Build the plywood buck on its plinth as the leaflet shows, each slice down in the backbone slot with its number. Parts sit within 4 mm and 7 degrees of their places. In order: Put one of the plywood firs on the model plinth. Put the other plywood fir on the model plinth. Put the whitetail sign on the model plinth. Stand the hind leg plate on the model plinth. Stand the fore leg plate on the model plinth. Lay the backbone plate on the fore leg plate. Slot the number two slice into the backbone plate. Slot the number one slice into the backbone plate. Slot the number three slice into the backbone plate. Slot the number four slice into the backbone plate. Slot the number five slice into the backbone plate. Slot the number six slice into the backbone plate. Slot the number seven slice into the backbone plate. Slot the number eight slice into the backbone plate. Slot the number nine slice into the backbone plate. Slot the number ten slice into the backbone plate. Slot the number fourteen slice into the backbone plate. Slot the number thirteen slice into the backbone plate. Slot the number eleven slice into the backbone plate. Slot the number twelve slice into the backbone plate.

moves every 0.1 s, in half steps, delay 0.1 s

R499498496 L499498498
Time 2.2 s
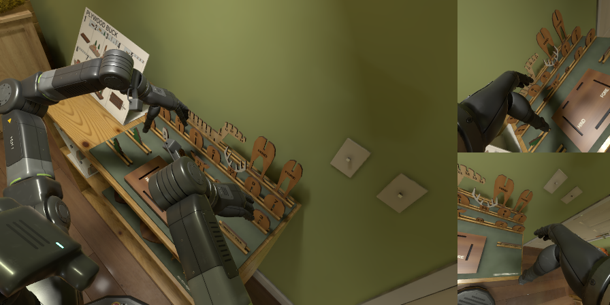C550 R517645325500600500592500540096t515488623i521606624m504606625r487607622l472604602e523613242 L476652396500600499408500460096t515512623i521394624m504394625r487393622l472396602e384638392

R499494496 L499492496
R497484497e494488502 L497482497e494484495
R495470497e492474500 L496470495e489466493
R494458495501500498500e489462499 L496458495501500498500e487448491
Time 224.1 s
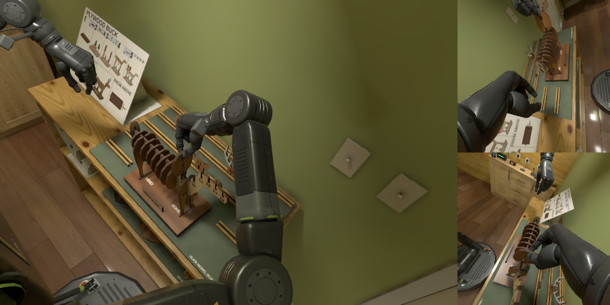C550 R492634358478597485432496573000t515537624i516553626m507544565r490542558l479541553e527615278 L416638411500600499401500516005t515467625i516439625m506456574r490460566l479461560e322614398

hold
R498498499497500497500
R496500501494500495500
R497506503
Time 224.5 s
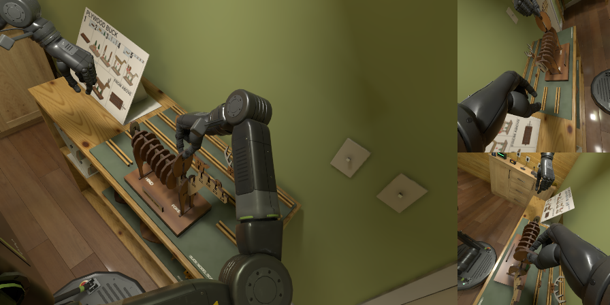C550 R492634359480597484432498573000t515537624i516553626m507544565r490542558l479541553e527615278 L417638411500600499401500516005t515467625i516439625m506456574r490460566l479461560e322614398

R500512500
R501518496
R500522494
R499524496
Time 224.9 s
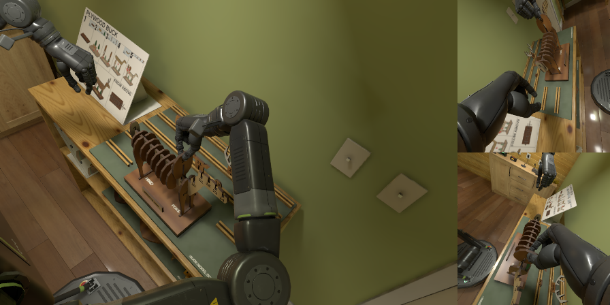C550 R492637359480597483432499573000t515537624i516553626m507544565r490542558l479541553e527616279 L416638411500600499401500516005t515467625i516439625m506456574r490460566l479461560e322614398

R499524498
R499524498
R501522496
R501514496
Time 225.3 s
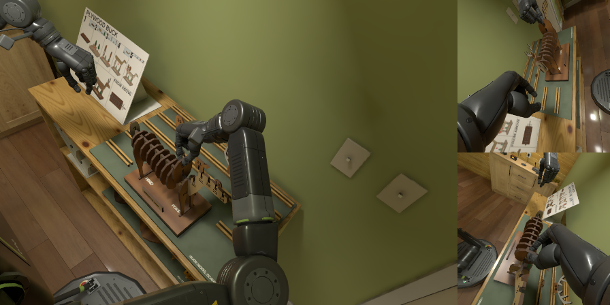C550 R492643359480597483432499573000t515537624i516553626m507544565r490542558l479541553e527619278 L416638411500600499401500516005t515467625i516439625m506456574r490460566l479461560e322614398

hold
hold
hold
R499504498499500498500
R499512496498500499500
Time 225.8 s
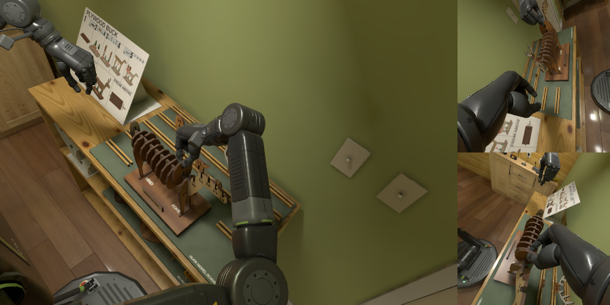C550 R492644359480597483432499573000t515537624i516553626m507544565r490542558l479541553e527620278 L416638411500600499401500516005t515467625i516439625m506456574r490460566l479461560e322614398

R501518496e500500500
R501522496
R501524498
R501524496
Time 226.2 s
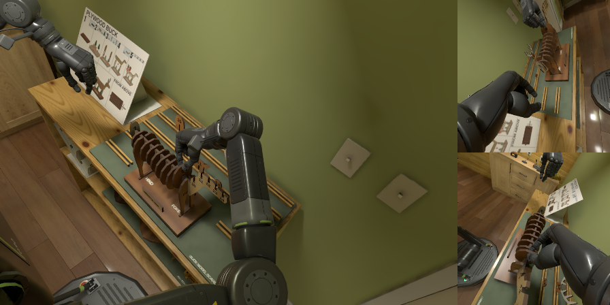C550 R492649359481596481432501573000t515537624i516553626m507544565r490542558l479541553e527620278 L417638411500600499401500516005t515467625i516439625m506456574r490460566l479461560e322613398

R501518498
R499514498t501506499i501495499
R499508498t500502500i500498500
Rt500499500i500500499
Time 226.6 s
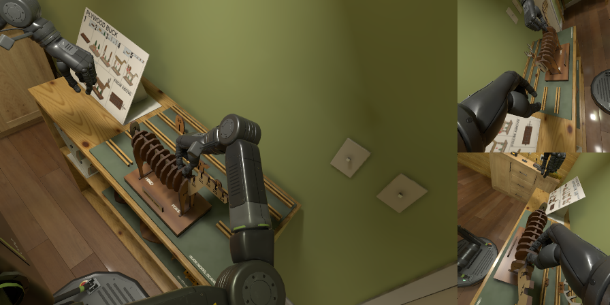C550 R492653359481596482432501573000t515537624i516554626m507544565r490542558l479541553e526623277 L416638411500600499401500516005t515467625i516439625m506456574r490460566l479461560e322613398

R501498496t500498499i500501499
Rt500498499i500502499
Rt500498500i499503500
Rt500497500
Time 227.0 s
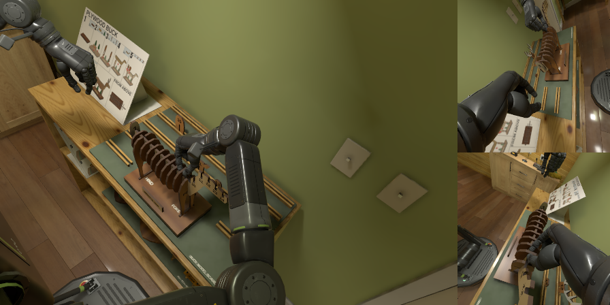C550 R492653359481596482432500573000t515534624i516555625m507544565r490542558l479541553e526623277 L416638411500600499401500516005t515467625i516439625m506456574r490460566l479461560e322613398

Rt500499500i499504500m500500502r500499503l500499502
Rm500500504r500499504l500500503
Rl500499503
Rr500500502l500500503
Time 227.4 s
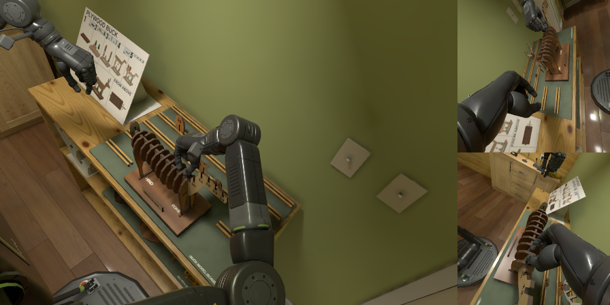C550 R492653359481596482432500573004t515533624i516559625m507544568r490541561l478541555e526623277 L416638411500600499401500516005t515467625i516439625m506456574r490460566l479461560e322613398

Rm500500502r500500502
Rr500500502l500500502
R499494496t500499500i500501500m500500502r500500502 L503498497500498500500
R499476496500502500500m499500502r500500502 L519502507500492500500
R501454496501504498500i500501500m499500502l500499501 L537508518498486499500
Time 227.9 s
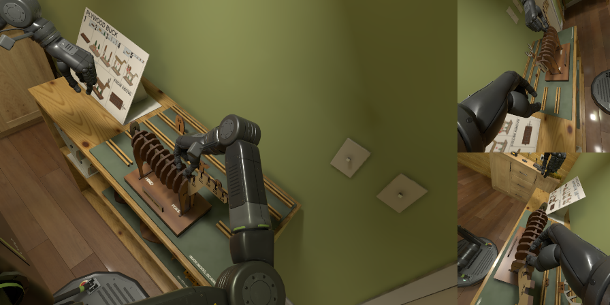C550 R492652359481596482432501573004t515533624i516560625m507544571r490541564l478540558e526623277 L417638411500600499401500514005t515467625i516439625m506456574r490460566l479461560e322613398

R507434489503510495500m500500502r500500502 L555518529495478497500
R513422479503514495500m500500502 L567528536493474498500e546512526
R523418459504516493500l501500501 L577536539493470496500
R536422441504518493500m500500501 L584540543493466496500
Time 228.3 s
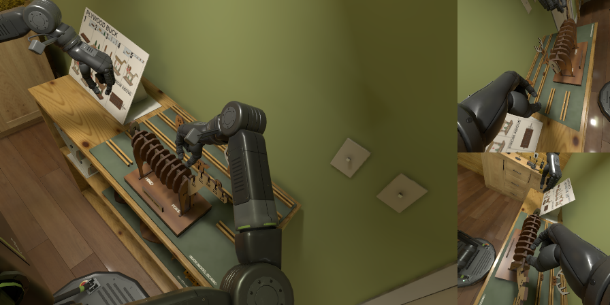C550 R494638357483597485438501578005t515532624i516561625m506544573r490541566l478539559e528617275 L429644418502600495400502498005t515467625i516439625m506456574r490460566l479461560e330616402

R546440425504518493500t500500501e515470418 L584544543493464496500
R552456415504518493500e511476407 L584546543493464496500
R556474410504518493500 L582548544493464496500
R556488410504518493500 L582550544493464496500
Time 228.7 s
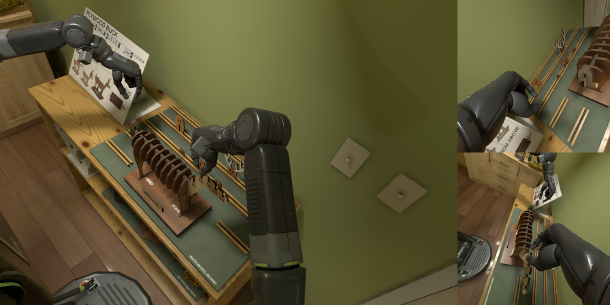C550 R504627341487599490449502586005t515532625i516561625m506544574r490541566l479539560e531610259 L447653428506599489404503473005t515467625i516439625m506456574r490460566l479461560e345620408

R558498409504518493500 L582552544493464496500
R558506409502518493500 L580554545493464496500
R557512412502518493500 L576556544493464496500
R555516412503518491500 L571558541494464495500
